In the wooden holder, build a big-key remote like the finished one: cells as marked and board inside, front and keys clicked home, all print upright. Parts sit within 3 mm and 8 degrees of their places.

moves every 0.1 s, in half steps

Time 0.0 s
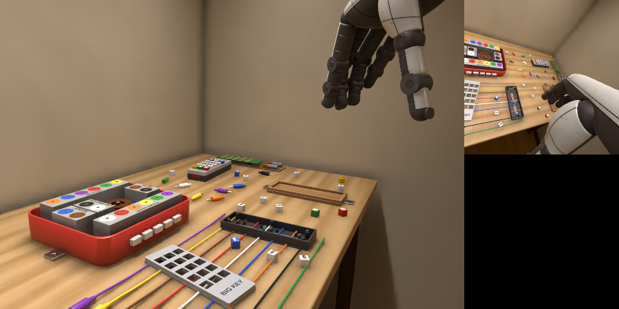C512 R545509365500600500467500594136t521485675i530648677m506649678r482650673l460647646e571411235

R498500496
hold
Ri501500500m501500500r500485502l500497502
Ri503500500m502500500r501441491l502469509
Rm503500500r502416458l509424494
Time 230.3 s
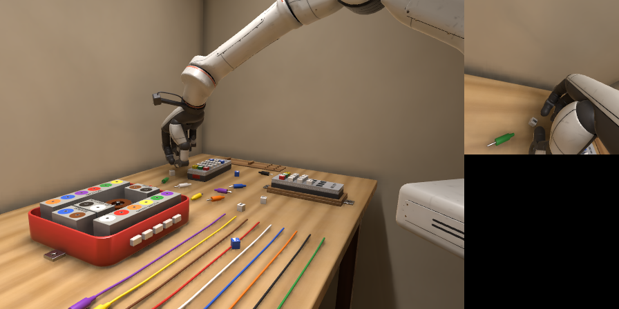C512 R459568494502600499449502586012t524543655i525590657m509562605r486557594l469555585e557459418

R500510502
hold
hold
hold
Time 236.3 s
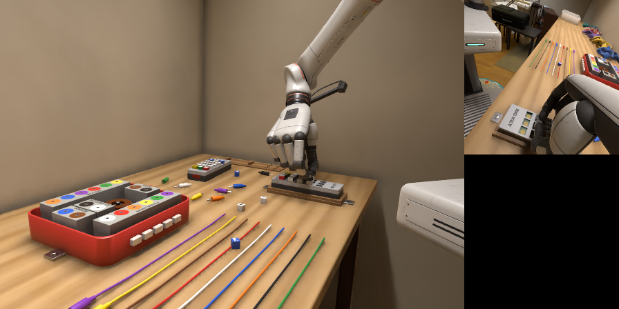C512 R548562456526596488447503415001t525549655i526578657m510564589r486561579l469560573e589436427

hold
hold
R504500498
R504496498
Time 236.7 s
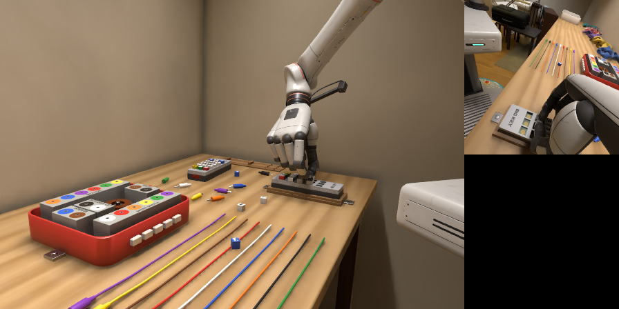C512 R549562456526596488447504415000t525549655i526578657m510564589r486561579l469560573e589436427

R504492498
R502488498
hold
R502496498
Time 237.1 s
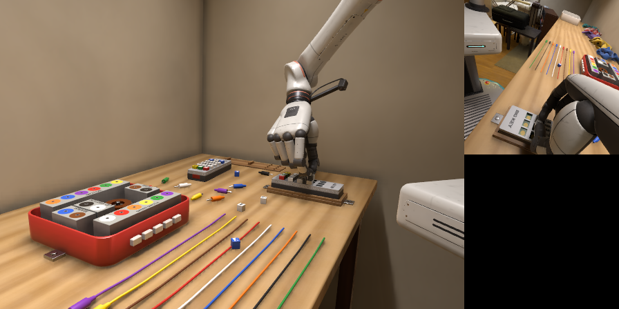C512 R549561455526596488447503415000t525549655i526578657m510564589r486561579l469560573e590435426

hold
hold
R504502500498498500500
R504508500496498502500
R504510500
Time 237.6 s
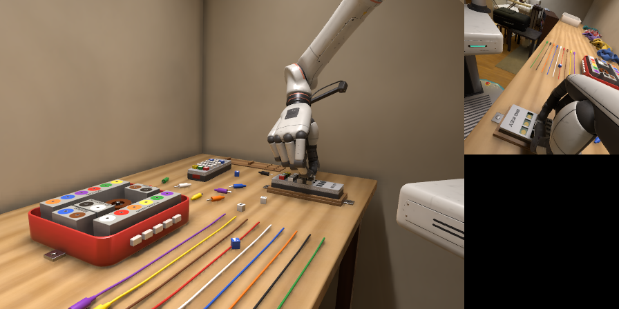C512 R549562456525596486448501415000t525549655i526578657m510564589r486561579l469560573e590436427

R502506498498500500500
R502504498
hold
hold
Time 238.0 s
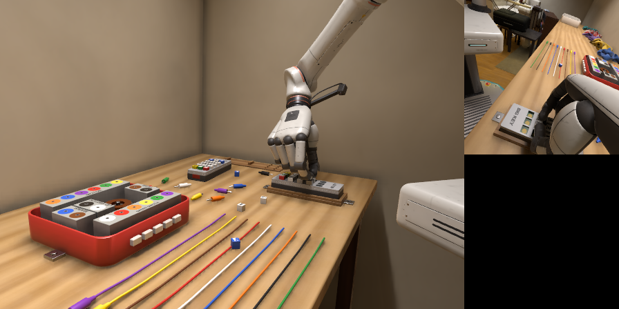C512 R549563456526596486448501415000t525549655i526578657m510564589r486561579l469560573e589437428

hold
hold
R502500498t501511495i502492496
Rt500504499i500497499
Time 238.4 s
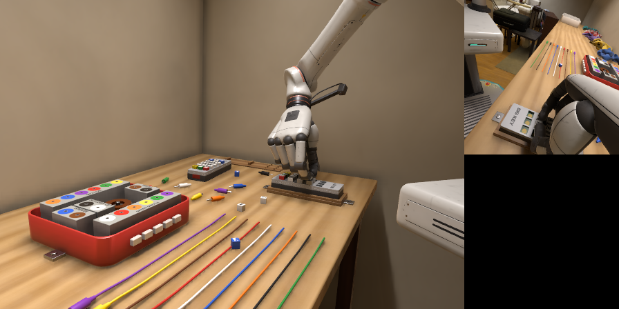C512 R549563456525596486448501415000t525549655i527578658m510564589r486561579l469560573e589437428

Rt500499500i500501500
R502496498t500498500i499502500
R502492498t500497500i500503500
R502488500t500496500i499507500m500499503r500499502l500499502
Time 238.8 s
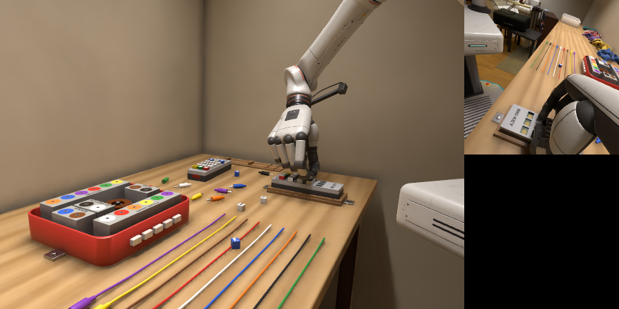C512 R549562455525596486448501415004t524547656i526581658m510564589r486561579l469560573e589437428

R500488500t500492499i499511499m500499508r500496505l501497504
R498490498500504502500t500495499i499509499m499499508r500497509l501497508
R490494494502516504500t500498499i499505499m499500509r500500506l501498504
R480496488504532506500t500501500m499499508r500499504l500500502
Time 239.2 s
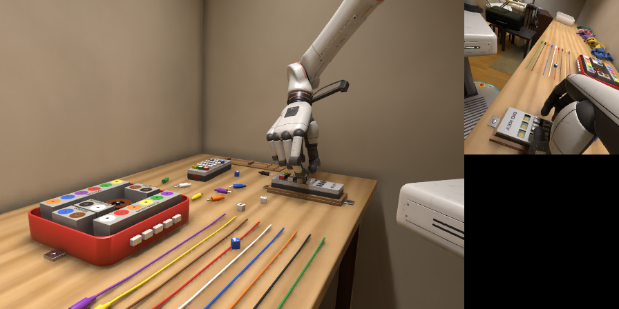C512 R547561455523596485441501420013t524542655i525591656m509563600r486559588l469557579e590435427

R464498480508552510500m500498506r500500503l500500502
R450496472514568512500t500501500i500499500m500499504
R444496468516576512500r500500503
R444494468518576512500r500500503l501500502
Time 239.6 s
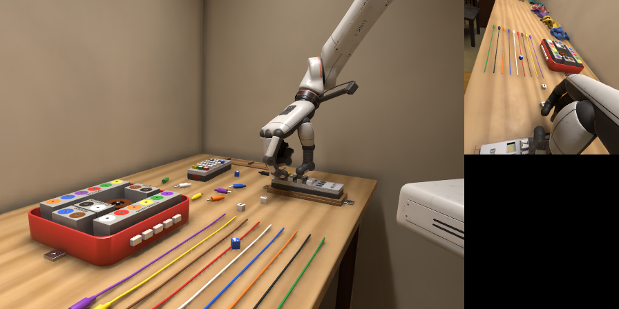C512 R535561449509599486409502458011t524543655i525591657m509561605r486558591l469557581e596426417

R450496472518570510500m500501501l501500502
R454496474516564508500r500499502
R458496476516558506500l500499502
R462496476514550504500
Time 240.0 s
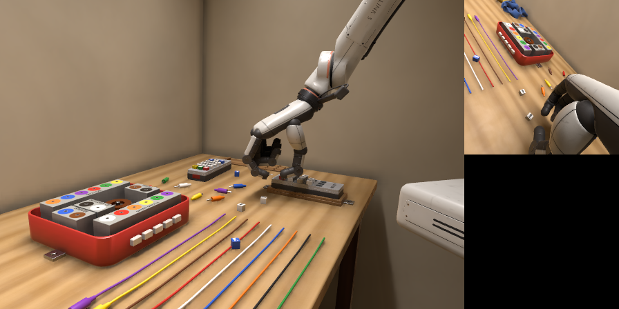C512 R524561444501600494400501504011t524543655i525591657m509562605r486557594l469556584e600418403

R466498478514544502500
R478502484510532502500l501500501
R490510490506516502500
R498522498504506500500
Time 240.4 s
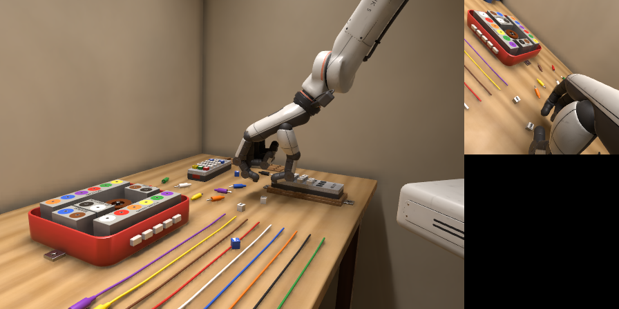C512 R520563442500600500403500523011t524543655i525591657m509562605r486557594l470556585e600416397

R502532500502502500500
R502532500
R502526500
R500516500
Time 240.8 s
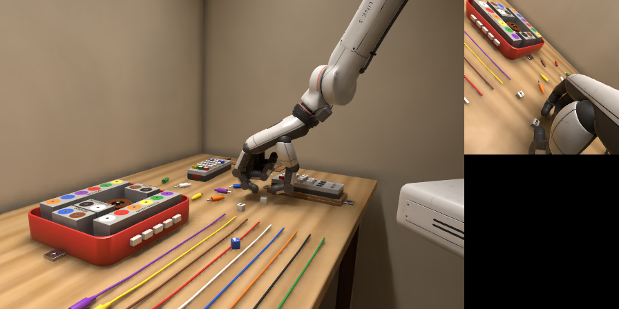C512 R520570442500600500403500524011t524543655i525591657m509562605r486557594l470556585e595419400

hold
hold
hold
hold
R500504498t500503500i500496500
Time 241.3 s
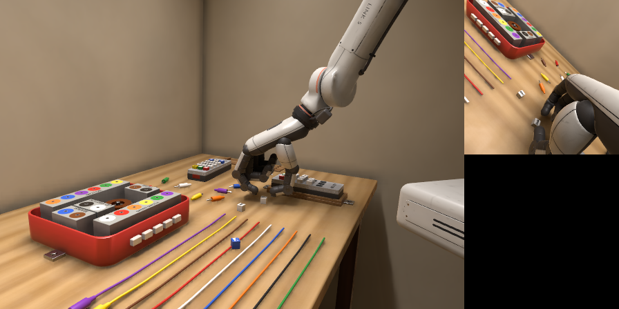C512 R520570442500600500403500524011t524543655i525591657m509562605r486557594l470556585e595419401

R500508496500502500500t500505500i501495500
R500506498i501495500
R502502498t500503500i501495500
Rt500502500i500495500
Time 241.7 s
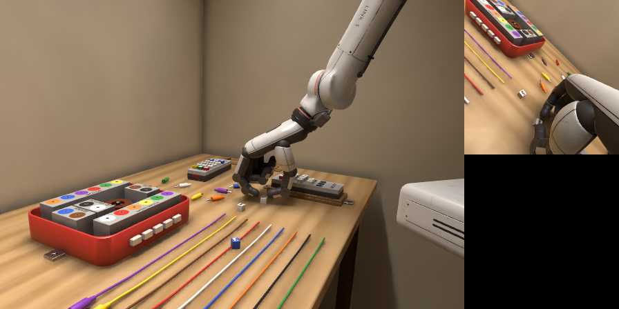C512 R519571442500600500403500525004t524548655i526585657m509562605r486557594l470556585e594420402

R502500500t500502500i500495500
Rt500503500i500495500
Rt500504500i501494500
Rt500504500i501494500
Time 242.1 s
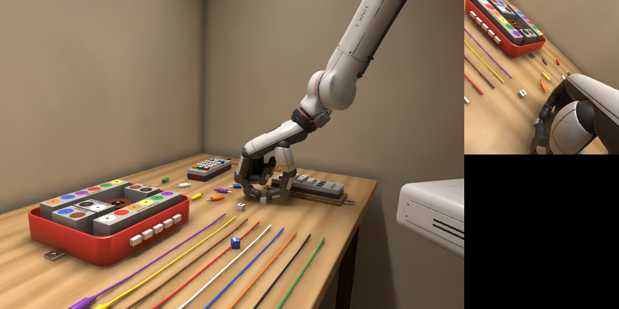C512 R519572442500600500403500525000t524551655i526580657m509562605r486557594l470556585e593420402

R502496500t500500499i500499499
R506486502t501504497i501495496m500500498r500501498l500500498
R516474506500504500500t501509495i501492494m500499495r500500496l500500496
R536458518498510500500t502512495i502489494r500500496l501500496
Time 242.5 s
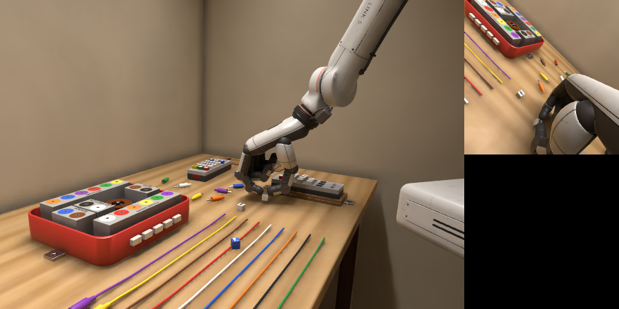C512 R520569442500600500403500526000t524550655i526579657m509562603r486557592l470556583e596418400

R558448532496516500500m500500495r500500496l501501496
R582452546496522500500t502513494m500500495r499500496l501501496
R596464554496526500500r499500496
R600480556494528498500m500500496r500501496l500501497
